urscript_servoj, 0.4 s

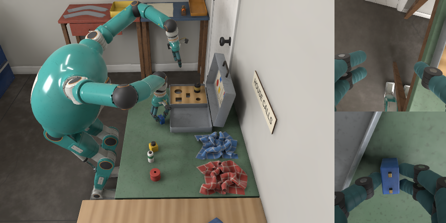R joints 136 74 -107 121 -78 70 40, 449 -185 38, 0 -2 -100, -87 -49 0, 19, tips 0 -18 146, 12 18 147, -12 18 147. L joints 133 73 -92 102 -81 81 -25, 565 207 127, 20 3 -98, 14 -99 0, 60, tips 0 39 145, 12 -38 147, -12 -38 147. Torso joints 355. Base. Camera 461 -1264 1014, 1 75 -66, 100 -4 -2
servoj([2.3664, 1.2853, -1.8602, 2.1044, -1.3567, 1.2246, 0.7022]) # right
rq_move(216) # right
set_thumb([0.000, -0.018, 0.146]) # right
set_index([0.012, 0.018, 0.147]) # right
set_middle([-0.012, 0.018, 0.147]) # right
servoj([2.3140, 1.2688, -1.5983, 1.7740, -1.4219, 1.4134, -0.4426]) # left
rq_move(134) # left
set_thumb([0.000, 0.039, 0.145]) # left
set_index([0.012, -0.038, 0.147]) # left
set_middle([-0.012, -0.038, 0.147]) # left
set_torso([0.355])
set_base([0.000, 0.000, 0.0000])

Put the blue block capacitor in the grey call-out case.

servoj([2.3783, 1.2917, -1.8512, 2.1041, -1.3417, 1.2401, 0.6970]) # right
rq_move(251) # right
set_thumb([0.000, -0.005, 0.139]) # right
set_index([0.012, 0.009, 0.143]) # right
set_middle([-0.012, 0.009, 0.143]) # right
servoj([2.3143, 1.2694, -1.5982, 1.7750, -1.4219, 1.4135, -0.4421]) # left
set_thumb([0.000, 0.040, 0.145]) # left
set_base([0.000, 0.000, 0.0002])
